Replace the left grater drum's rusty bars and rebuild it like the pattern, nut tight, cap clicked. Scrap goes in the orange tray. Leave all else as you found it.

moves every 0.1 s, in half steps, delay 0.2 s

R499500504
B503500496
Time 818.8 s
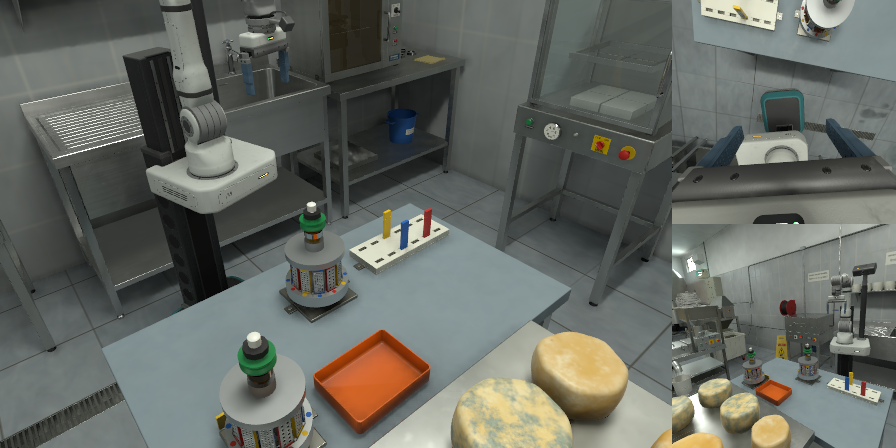C533 R457583540500600499440500420110e388524605

B512500488
R503500500 B523499474
B533499457
R508504493 B539500448
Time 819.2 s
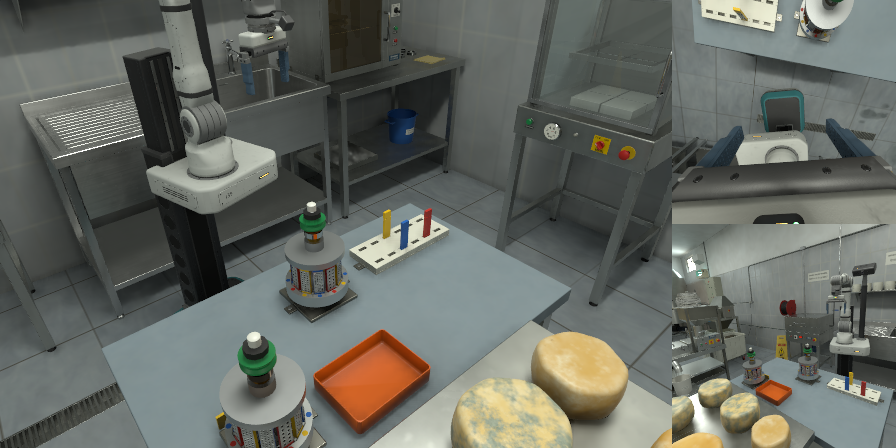C533 R458582536501600499439500421110e392524601

B541500438
B542498433
B539497436
B532498443
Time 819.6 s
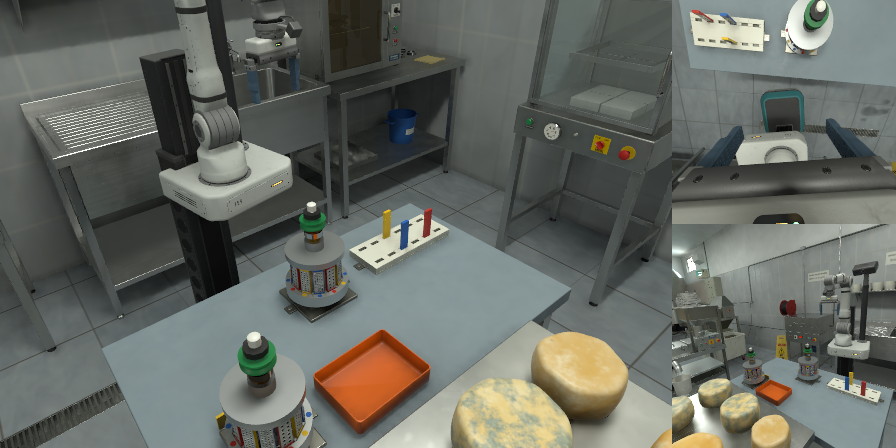C533 R464582516500600499431500428110e405524588

B523497456
B512495475
R497500501
R499498508
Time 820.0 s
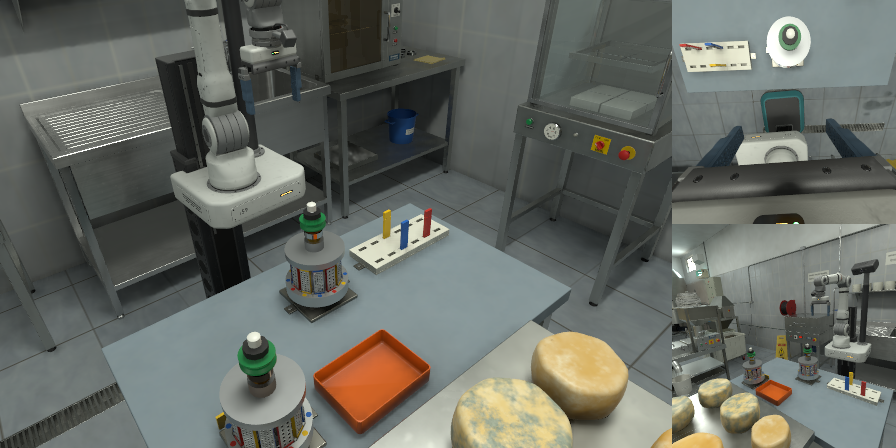C533 R464583502500600500424500435110e412524581

hold
hold
hold
hold
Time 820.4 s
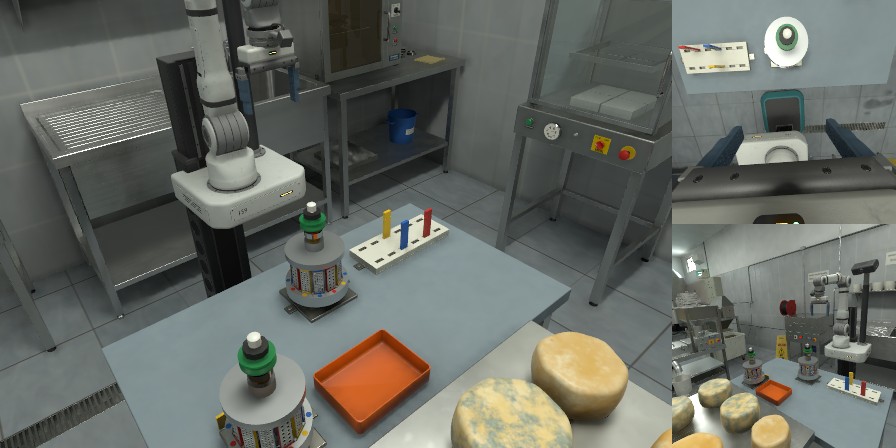C533 R463583503500600499423500436110e412524581

hold
hold
hold
R514518478500500500460 B500500500
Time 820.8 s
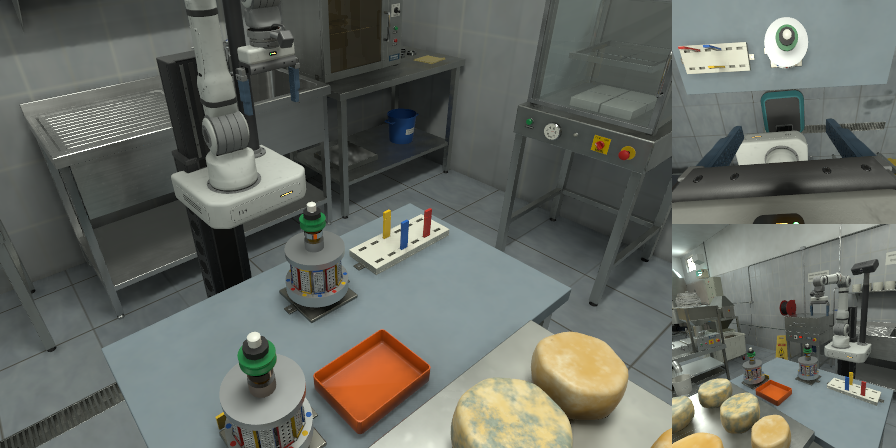C533 R463583503500600499423500436110e412524581

R530538452500502500460
R547556425500502500460
R554562413500502500460
R559566408500502500460
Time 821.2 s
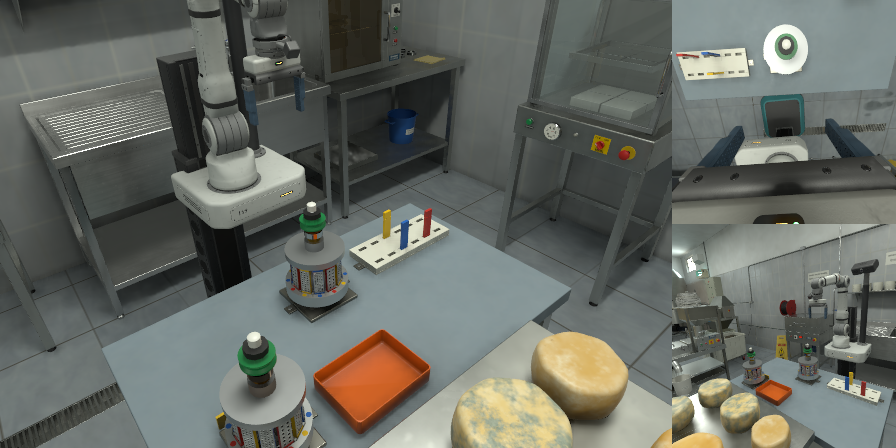C533 R469590494500600499423500436099e418524572

R559568406500504500460
R551570420500504500460
R538568440500504500466
R519558467
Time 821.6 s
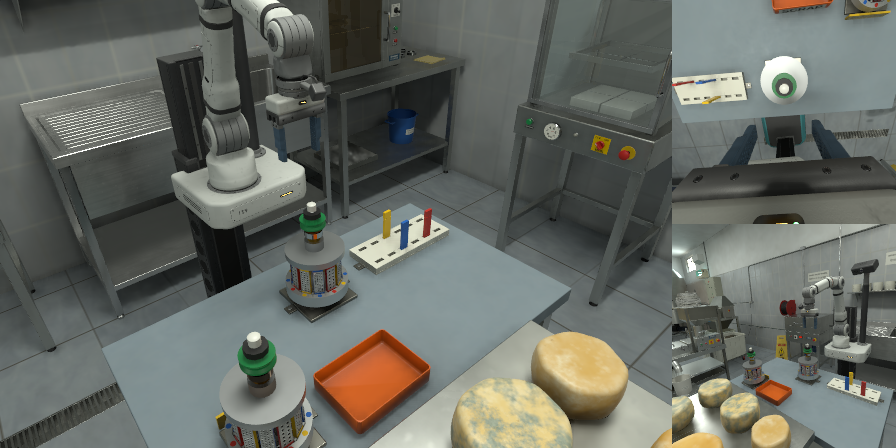C533 R481604475499600500421500438063e431528552

R508548488
R500526500
R499508502
hold
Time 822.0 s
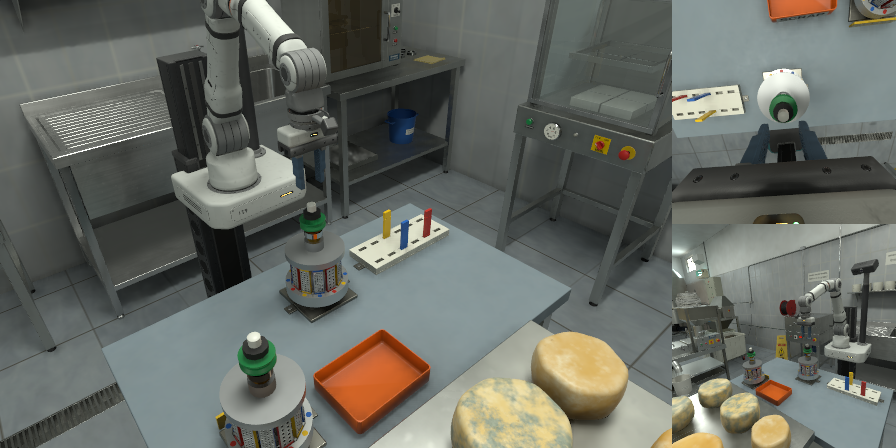C533 R484614471499600500421500439038e435530546

hold
R499518502
R498538504
R498548504
R499548502
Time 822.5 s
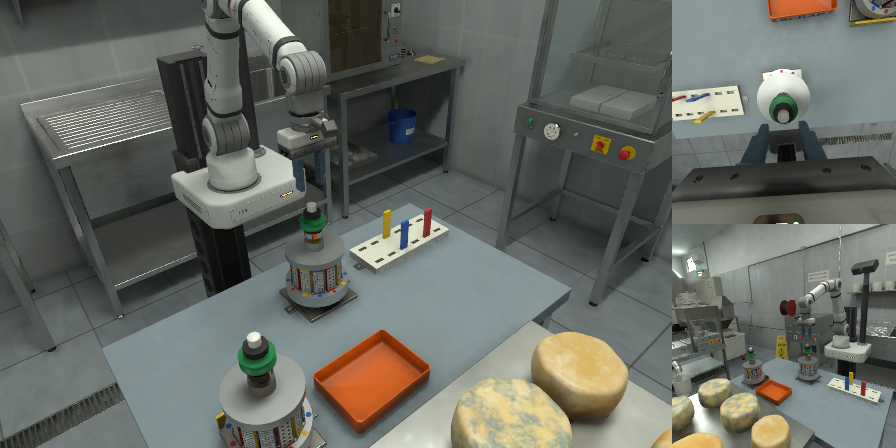C533 R484617471500600500421500439038e435531545

R499546502
R499542502
R499526502
R500508500
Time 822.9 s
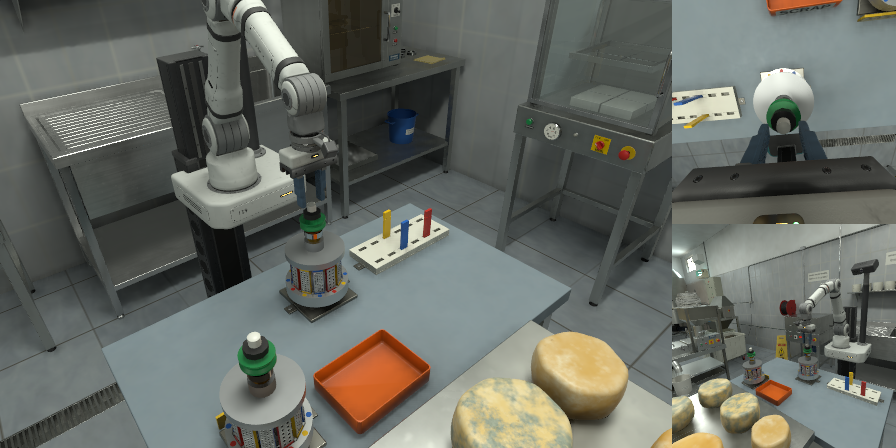C533 R483626471500600500421500439038e437531543

hold
R500500500498500499462
hold
R499498502500500500500
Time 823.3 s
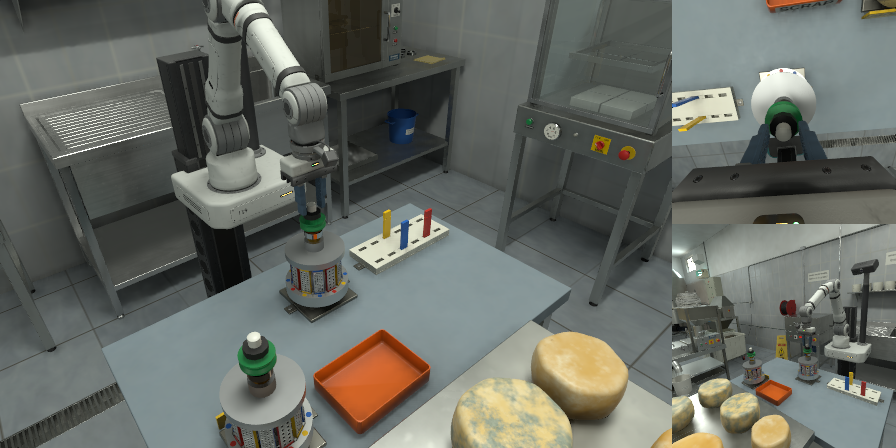C533 R483629471500600500421500439038e437532542

hold
hold
hold
hold
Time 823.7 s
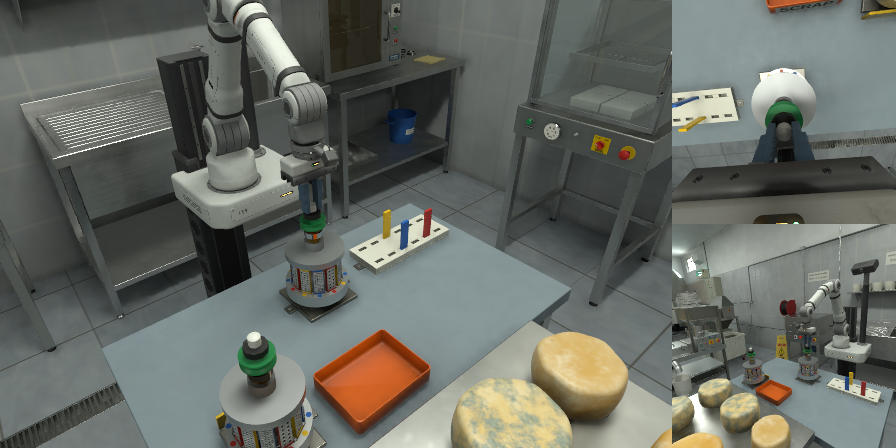C533 R484629471500600500421500439019e437532542

hold
R498486499
R498472499
R498456499
R498458499
R495466498
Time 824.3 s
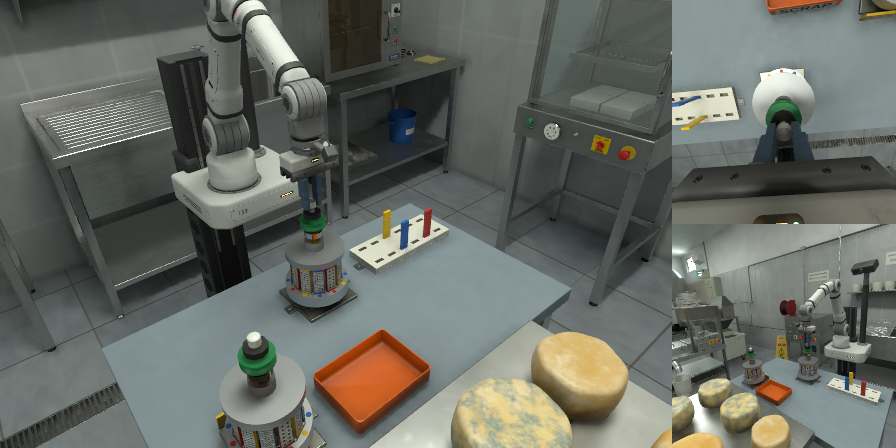C533 R483625472500600500421500439019e436531544

R482474496
R458498492
R435526489
R418556483
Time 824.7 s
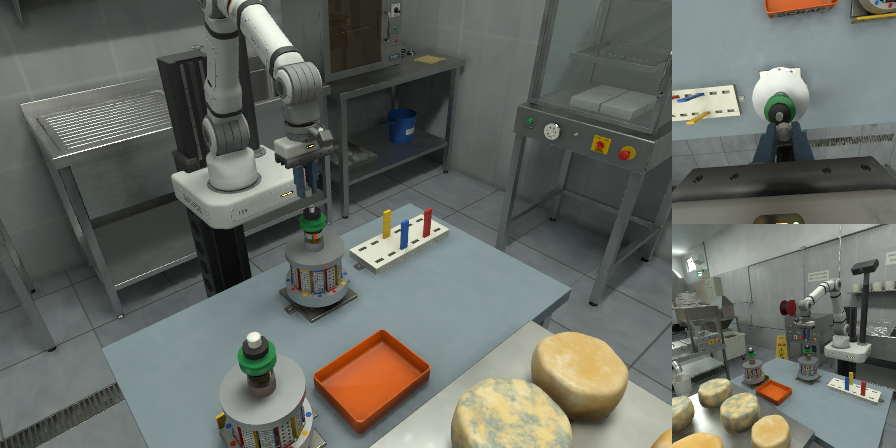C533 R479620470500600500421500439019e434530546

R410572482500500500500
R411586484
R417594485
R425600486
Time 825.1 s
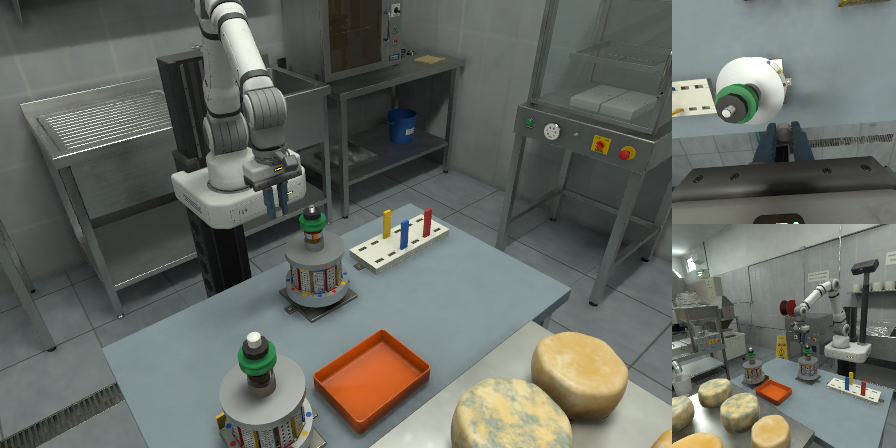C533 R461635467500600500421500439019e429531542

R431604487
R441608489
R451614491
R463618494
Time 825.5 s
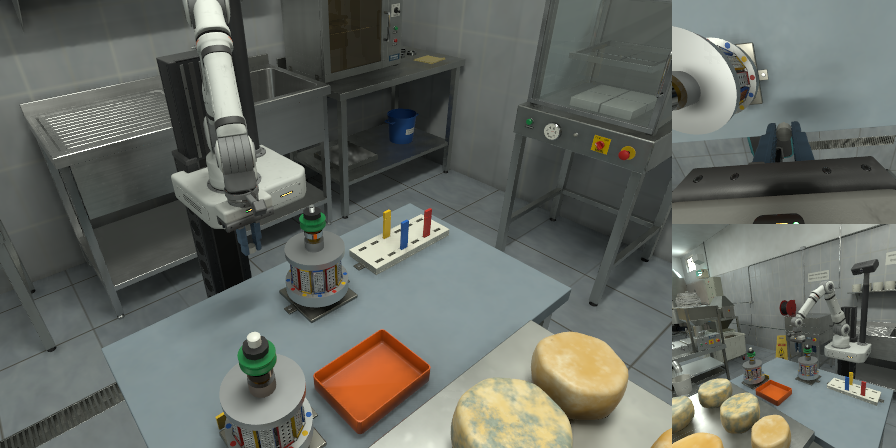C533 R447654464500600500421500439019e428534534

R476618496
R486602498
R494584499
R497558501
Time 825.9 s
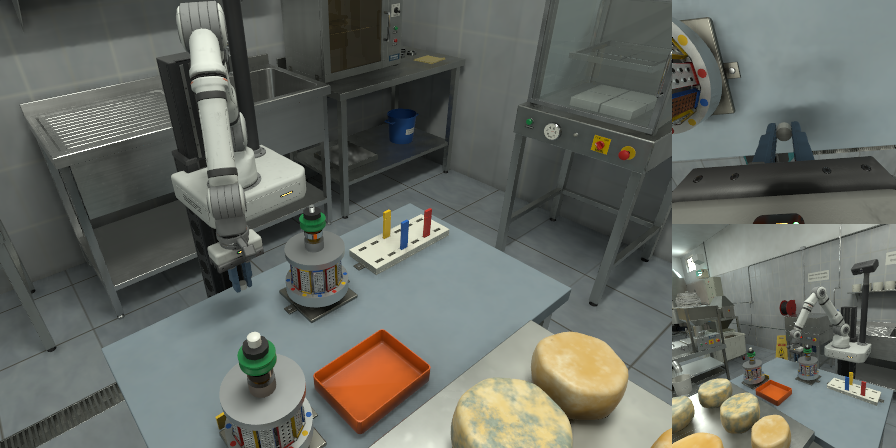C533 R440682463500600500421500439019e429546514

R500538500
R500518500
hold
hold
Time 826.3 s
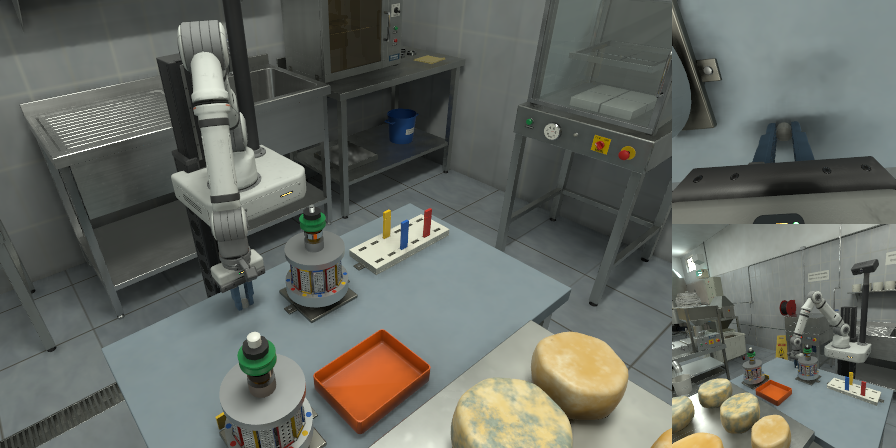C533 R439691463500600500421500439019e430551508

R500502500
hold
hold
R500500500
hold
hold
hold
R500500500500500500519
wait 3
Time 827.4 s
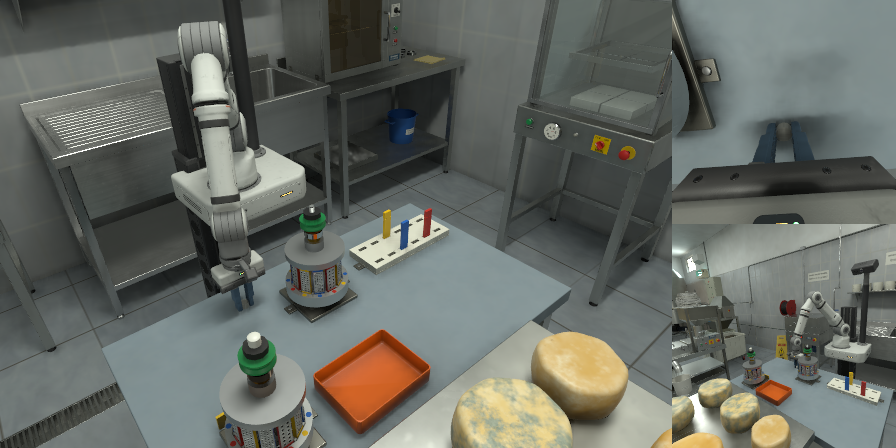C533 R439691463500600500421500439020e430551508

hold
hold
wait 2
R500474500
R502446501500506500500
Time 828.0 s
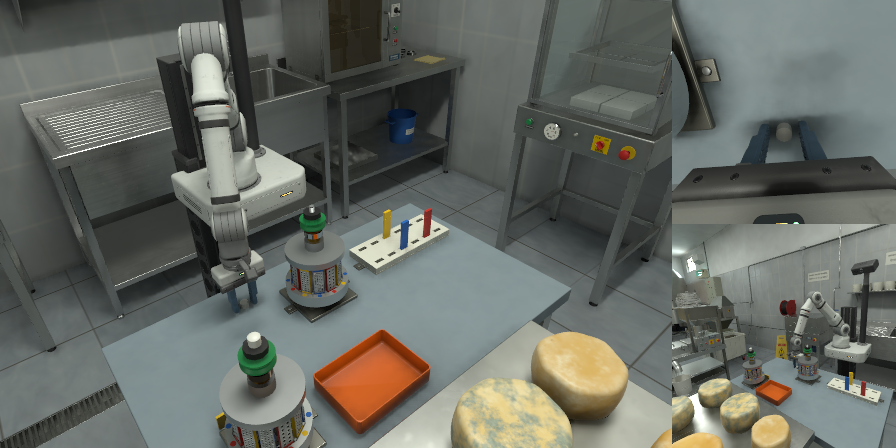C533 R439691463500600500421500439038e430552508

R507430503500530500500
R515428505500558500518
R524422504500572500500
R532416506500574500500
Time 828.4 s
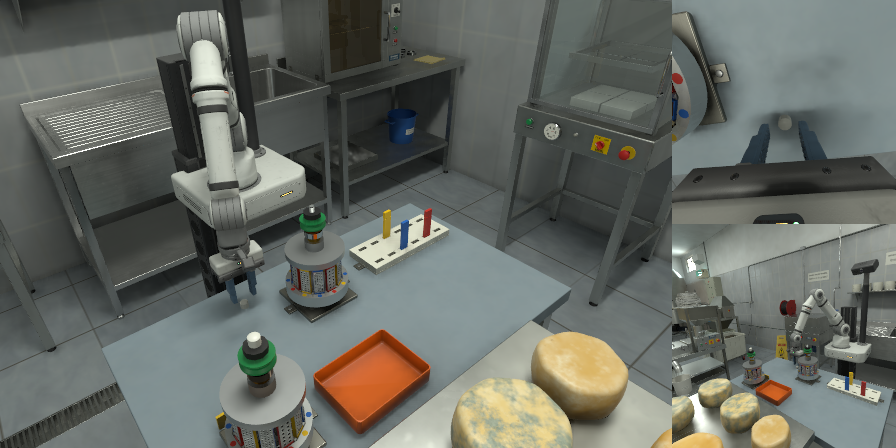C533 R441680463500600500413500451038e429544517

R539414506500576500500
R541414507502576501500
R544416509502576501500
R546420510500576500500
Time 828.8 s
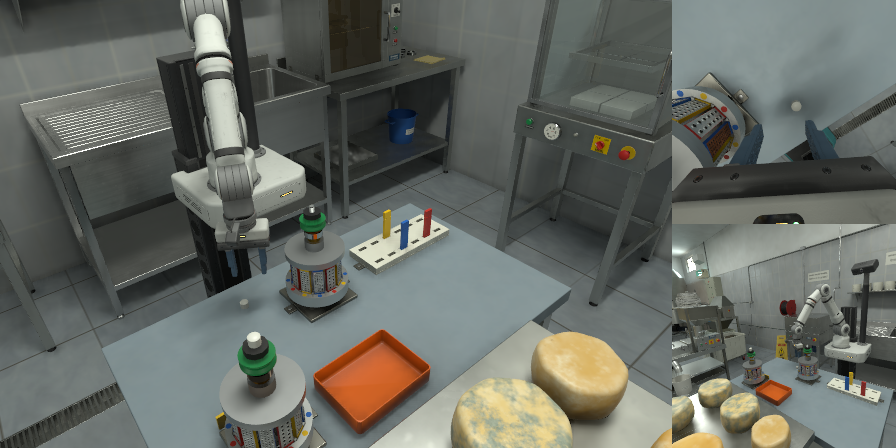C533 R448662464500600499400500505056e430536529

R547424508500576500500
R547426508500576500500
R549432509500576500500
R549436509500578500500
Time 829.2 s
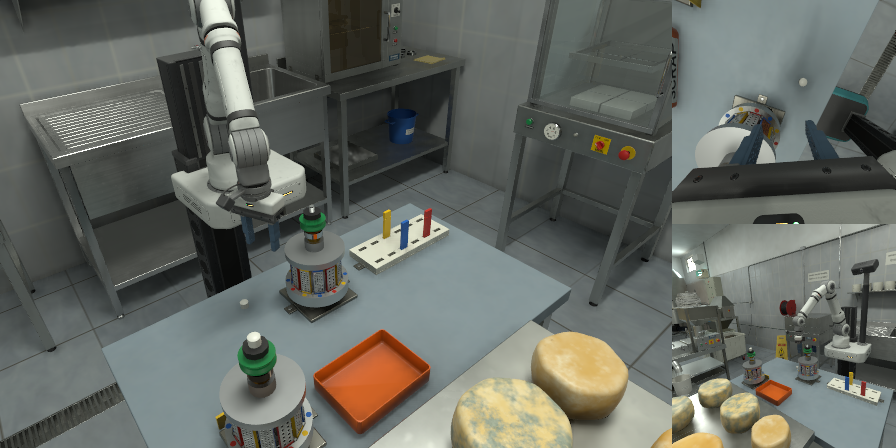C533 R458645466500600500418500558056e430532538

R549442509500578500500
R547448508500576500500
R546454510500576500500
R544460509500576500500
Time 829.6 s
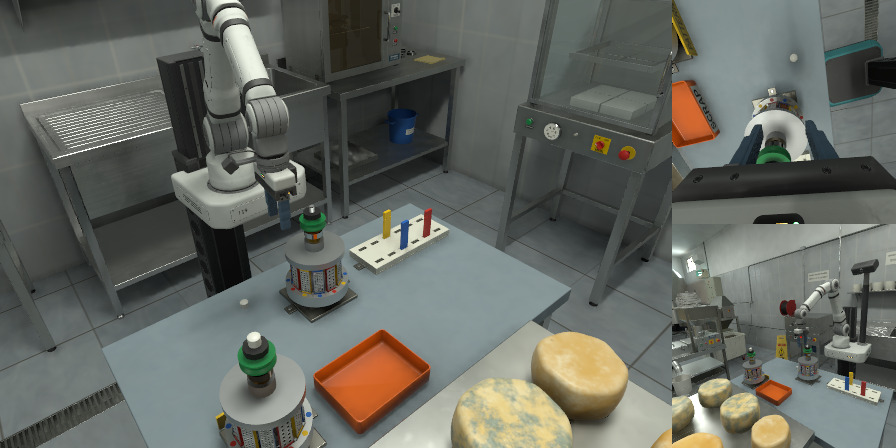C533 R468631468500600499462500593056e432530543

R542470508500576500500
R541478507500576500500
R536490507500576500500
R530502507500574500500
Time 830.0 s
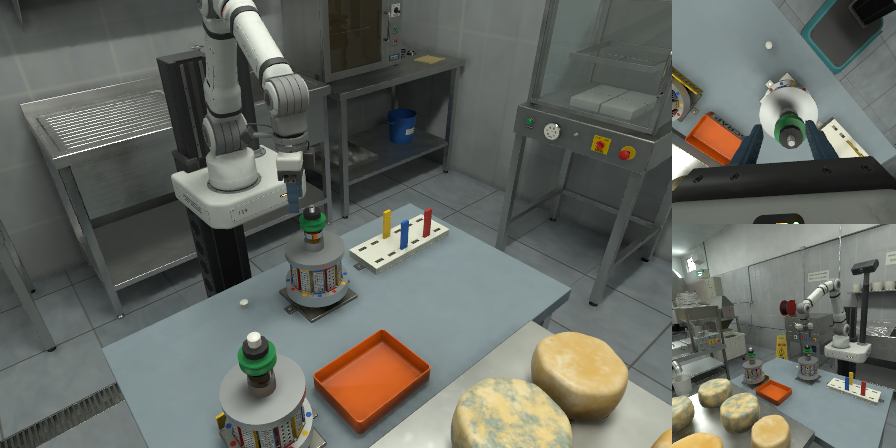C533 R478623470500600499518501598056e434530545

R520524505500560500500
R510542502500544500500
R502550501501524498500
R500544500
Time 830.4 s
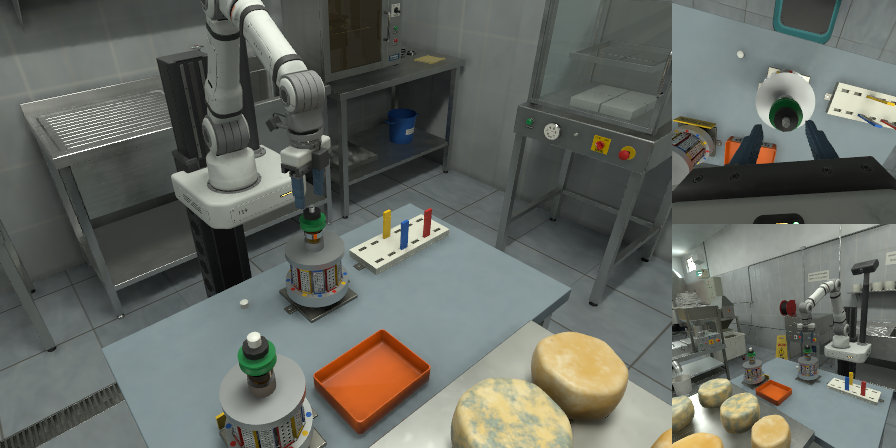C533 R483626471500600500562500579056e437532543

R500526500
R500508500
hold
hold
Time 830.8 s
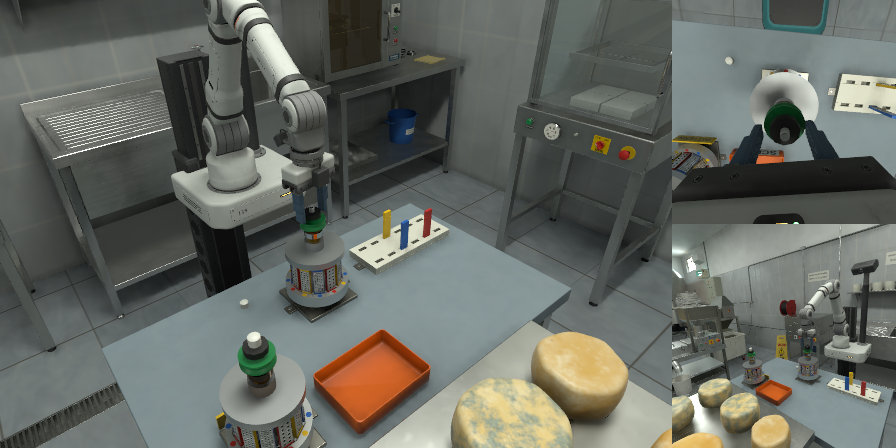C533 R484634471501600500567500574056e438533541

R499500502499500502460
R498502504499498502460
R498502504500488500460
R499500502501474498460
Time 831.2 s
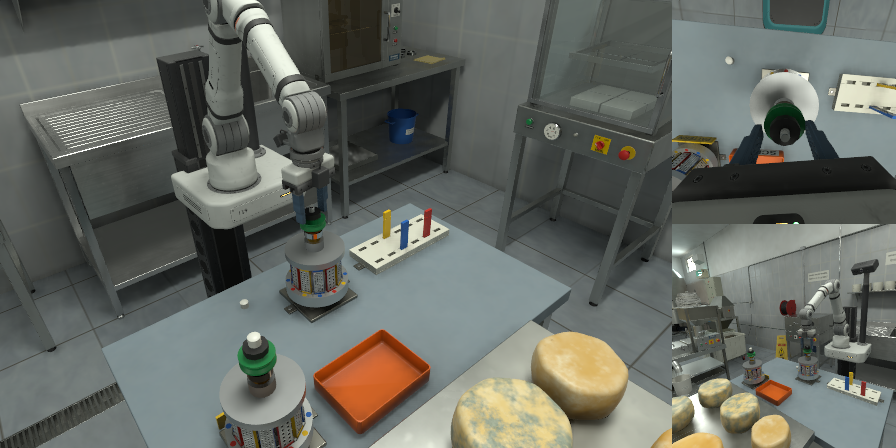C533 R483634472500600500567500575049e438532541

R500500500501456498490
R500500500500438500490
R500500500500420500490
R500500500501406498500
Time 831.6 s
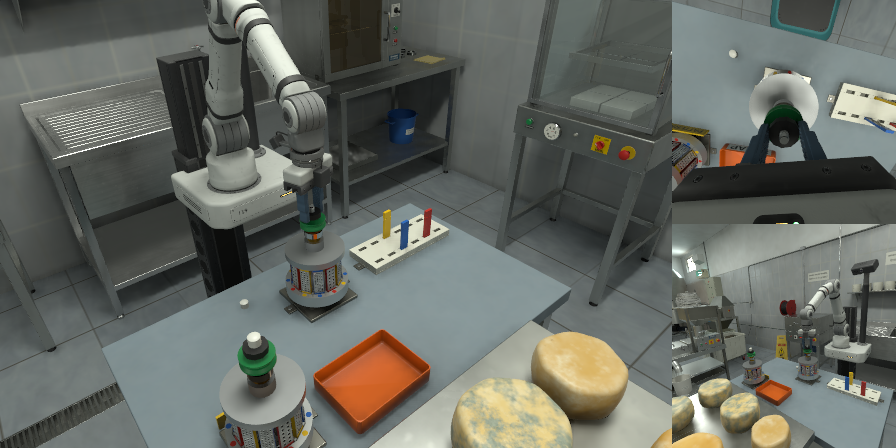C533 R483634472500600500552500585038e438532541

R500500500501396498500
R500500500501390498500
R502500501501388498500
R501500503501386498500
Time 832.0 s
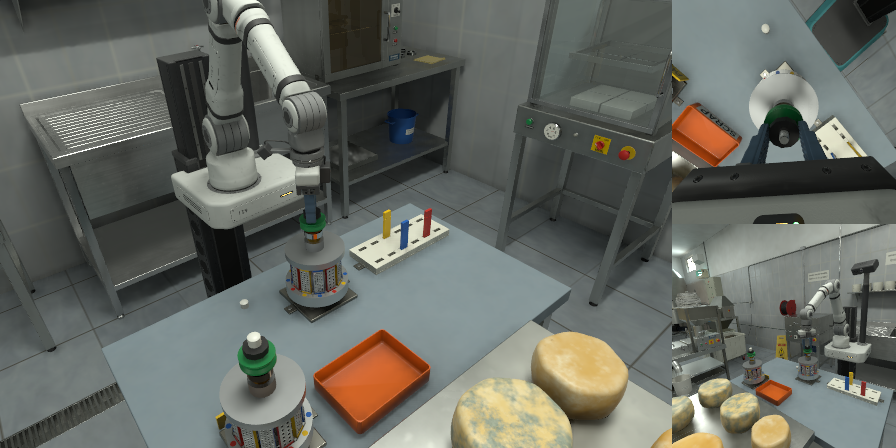C533 R483634472500600500479500598038e438532541

R501500503503386499500
R501498503503386499500
R499498502503386499500
R498500504503386499500
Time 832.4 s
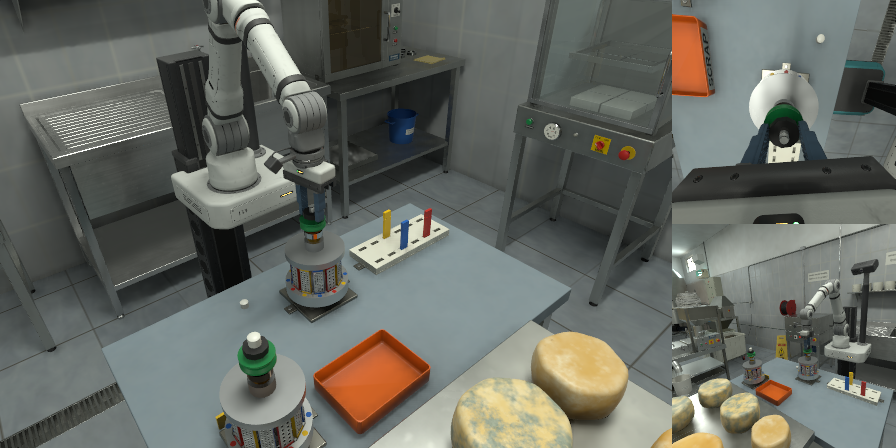C533 R483634471500600499413500549038e438532541

R498500504503386499500
R498500504503386499500
R498500504503386499500
R497500503503386499500
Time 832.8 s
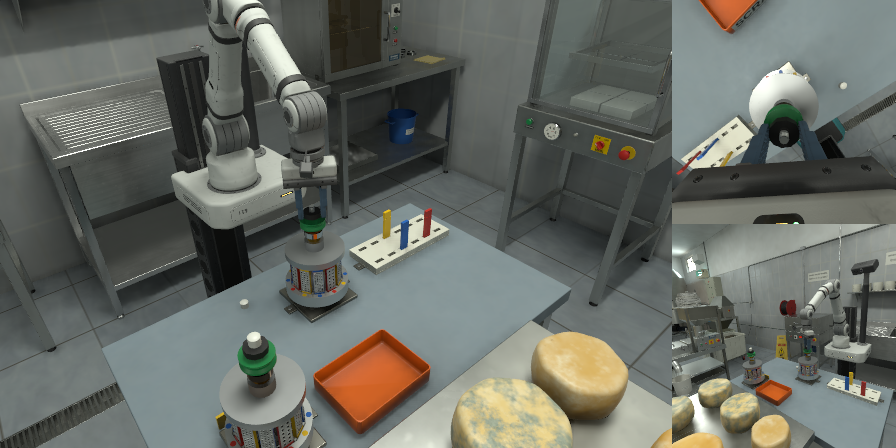C533 R483634471500600499405500468038e438532541

R497500503503386499500
R497500503502386501500
R497500503502386501500
R495500502502386501500
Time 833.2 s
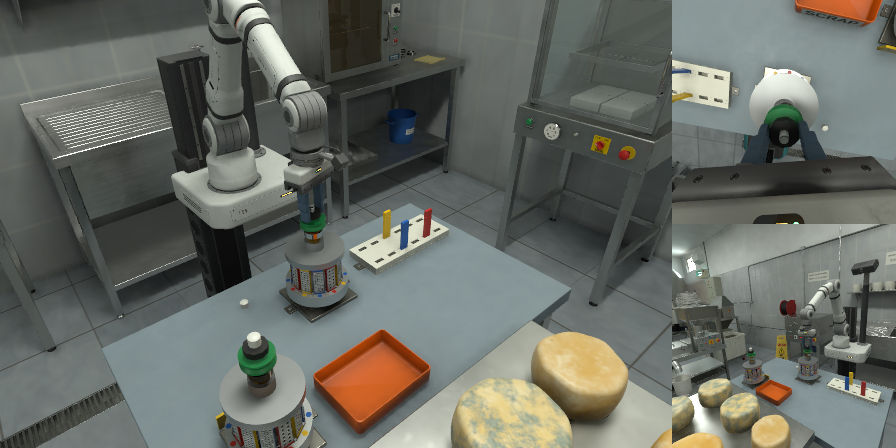C533 R484634472500600499461499408038e438532541

R496500500502386501500
R496500500502386501500
R496500500502386501500
R496500500502386501500
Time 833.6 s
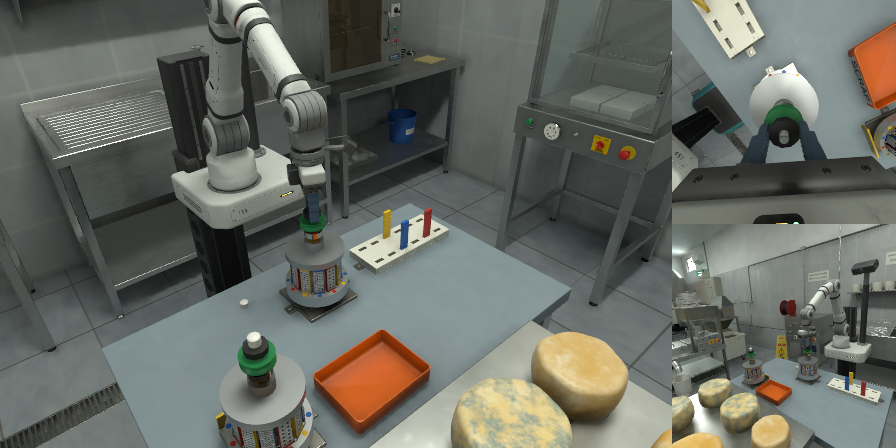C533 R484634472500600499543499410038e438532541

R496500498502386501500
R496500498502388501500
R496500498502398501500
R498500499502412501500
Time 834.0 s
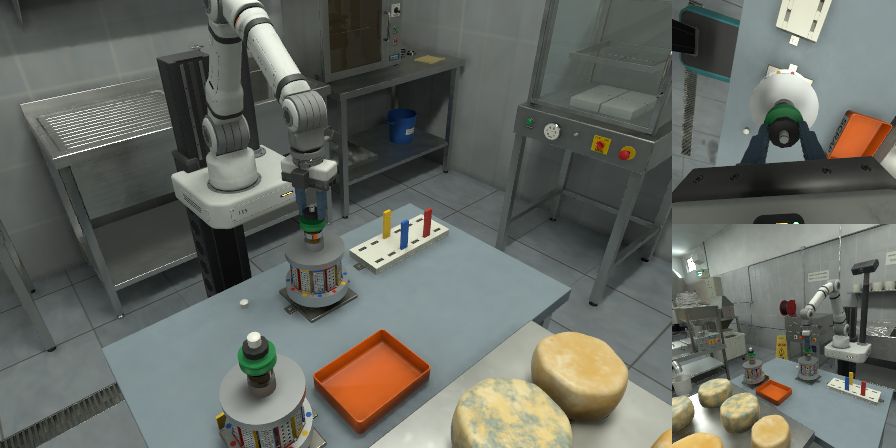C533 R483634472500600499596499472038e438532541

R498500499500434500500
R498500499500456500500
R498500499502478501500
hold
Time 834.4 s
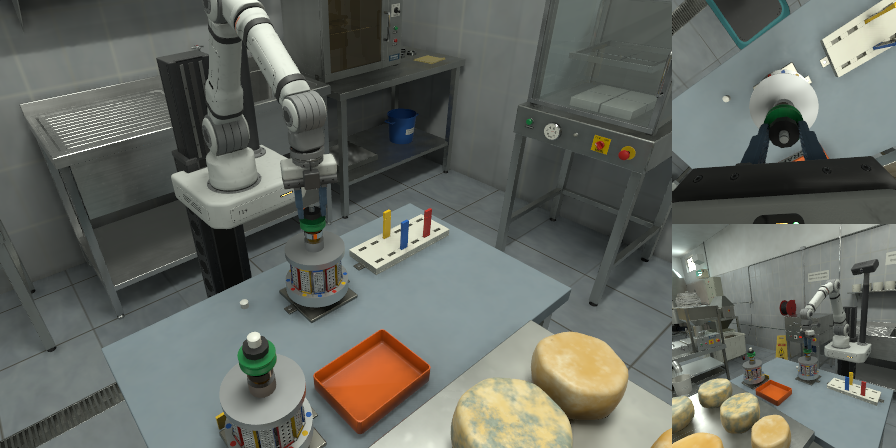C533 R483633472500600500596500529038e438532542

hold
R498500499500534500510
R498500499500572500508
R500500500502600501500
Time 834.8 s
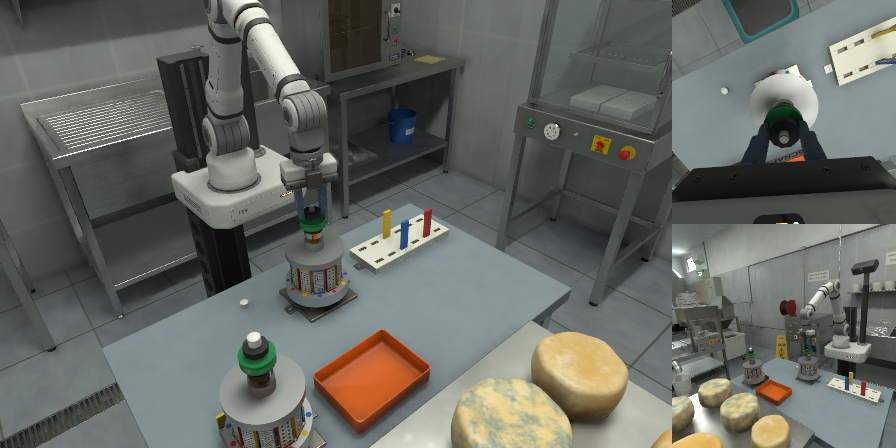C533 R483633472500600500595500532038e438532542

R500498500501614503500
R500498500501620503500
R500500500499620502500
R500500500499622502500
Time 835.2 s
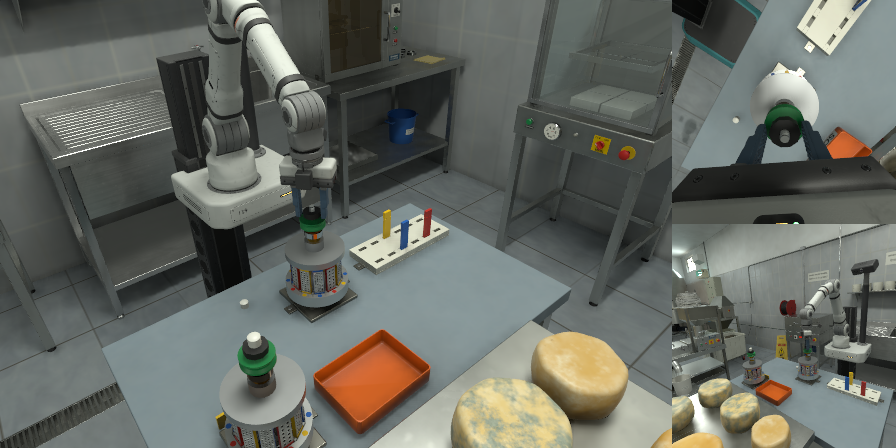C533 R483633472500600500591500459046e438532541

R500500500500622500500
R500500500500622500500
R499500502499620502500
R500500500499620502500
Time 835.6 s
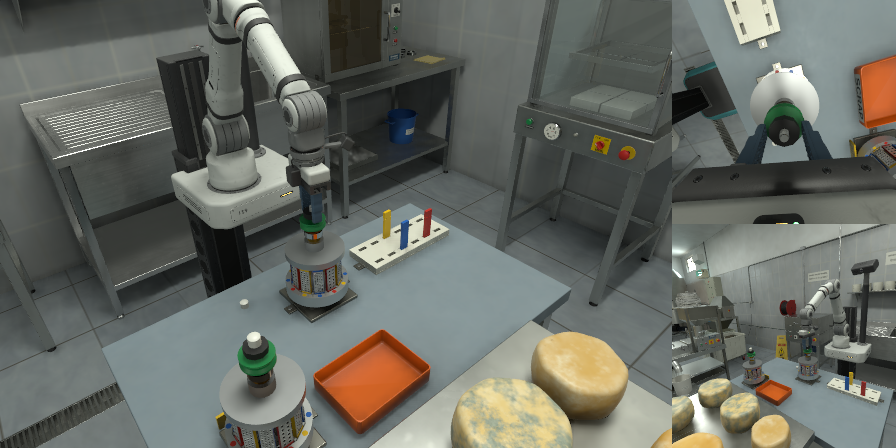C533 R483633472500600500525500403046e438532541

R500500500500622500500
R500500500500622500500
R500498500500622500500
R500498500500622500500
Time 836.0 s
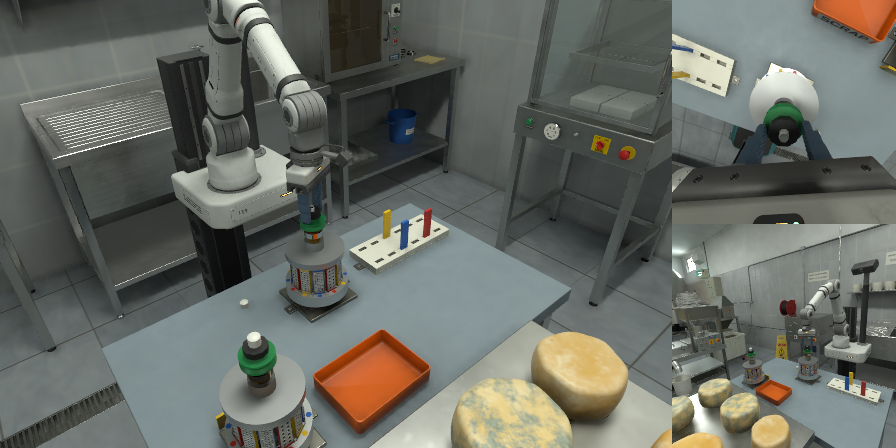C533 R483634472500600500440500420046e438532541

R500500500500622500500
R500500500502620501500
R500500500502620501500
R500500500499622502500
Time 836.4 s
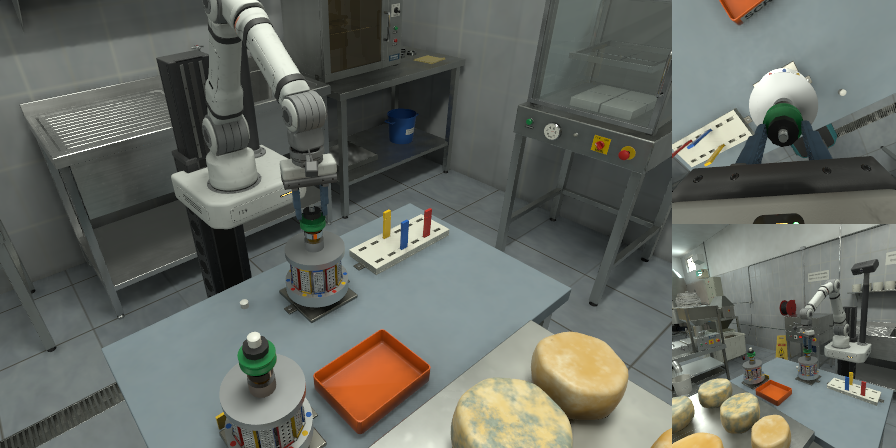C533 R483633472500600500401500487046e438532541

R499500502499622502500
R499500502500620500500
R500500500500618500500
R500498500499606502500
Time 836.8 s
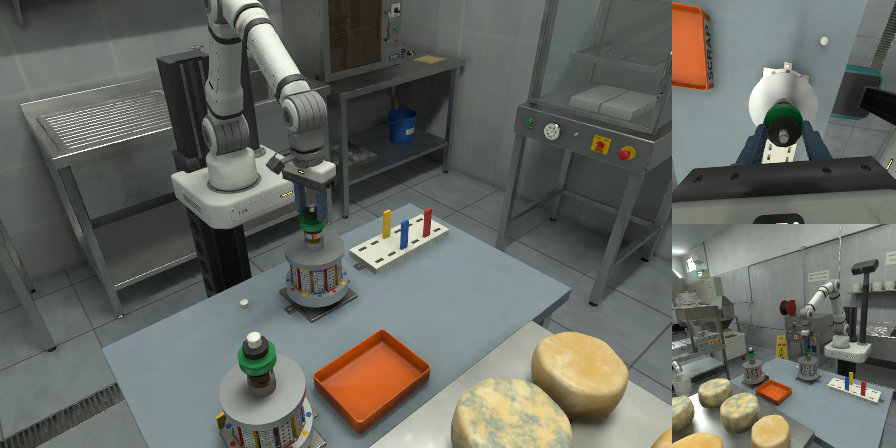C533 R483633472500600500436500577046e438532541

R500498500499582502460
R500500500500518500460
R500500500501450498460
R500500500501406498460
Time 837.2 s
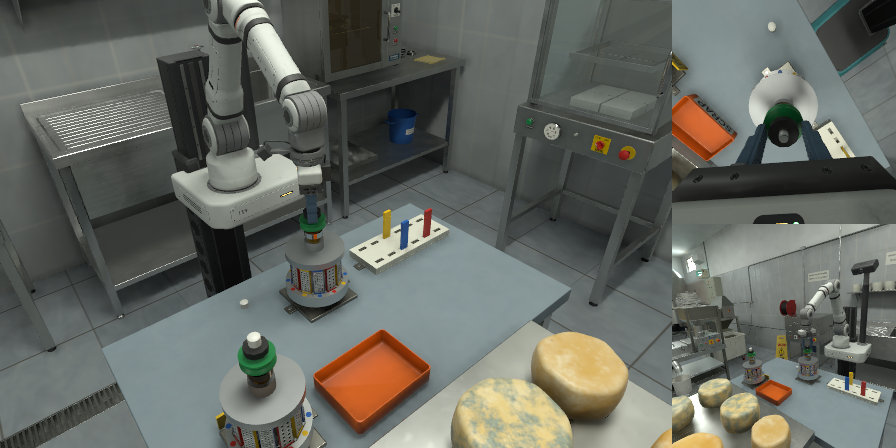C533 R483633472500600500497500600045e438532541

R499500502500386500500
R499500502500380500500
R499500502501378498500
R499500502501378498500
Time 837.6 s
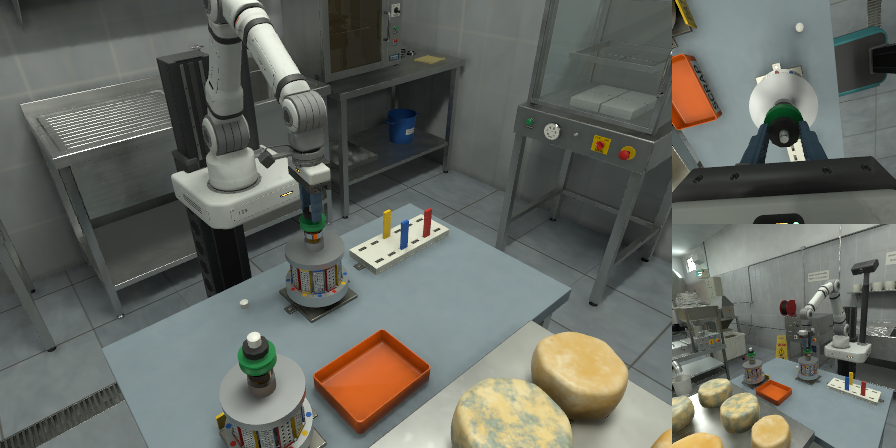C533 R483633472500600500433500574039e438532541

R499500502501378498500
R499500502501378498500
R498500504501378498500
R498500504503378499500
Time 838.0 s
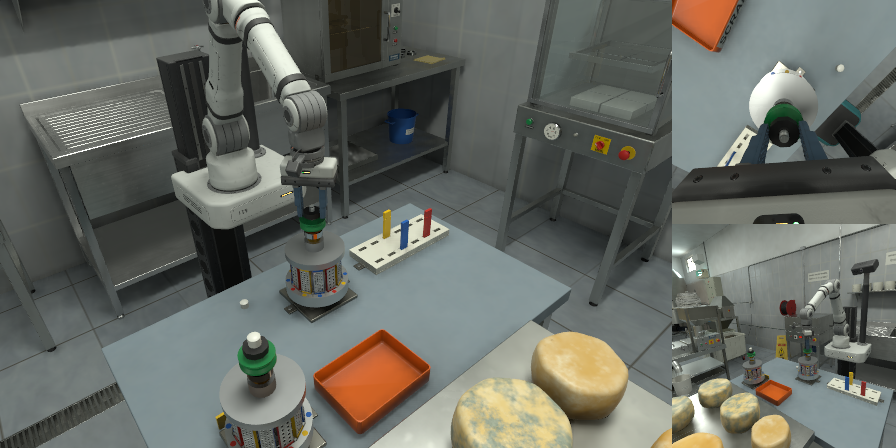C533 R483633471500600499400500494039e438532541

R497500503503380499500
R497500503503380499500
R497500503503378499500
R497500501503378499500
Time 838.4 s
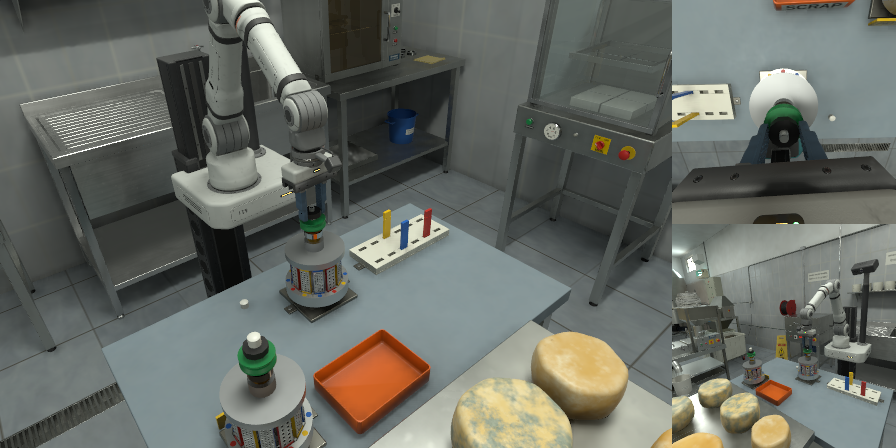C533 R484633472500600499442499419039e438532542

R497500501503378499500
R497500501503378499500
R497500501503378499500
R497500501502380501500
